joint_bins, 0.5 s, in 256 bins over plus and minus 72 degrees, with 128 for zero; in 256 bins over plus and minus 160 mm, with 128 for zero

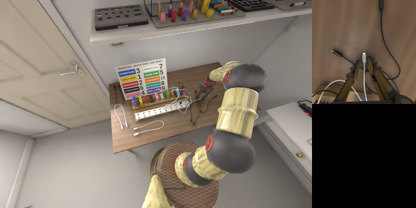R joints 21 13 48 75 0 44 -142, 580 -209 20, 0 0 -100, -85 -52 0, 27. Torso joints 128. Base. Camera 45 190 824, 51 0 -86, 1 -100 0

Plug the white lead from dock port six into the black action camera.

128 128 128 128 128 128 128 32 128 128 128 128
